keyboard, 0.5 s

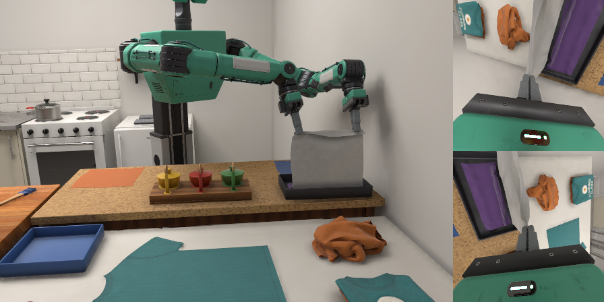R 235 269 1290, 19 90 -40, 2 -41 -91, 2. L 429 268 1300, 0 91 -41, -2 41 91, 2. Base. Camera 503, -1 25 97, 100 3 0

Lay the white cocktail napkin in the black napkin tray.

R> a1 f35 w35 i3 x2 L> f34 w35 i3 x2
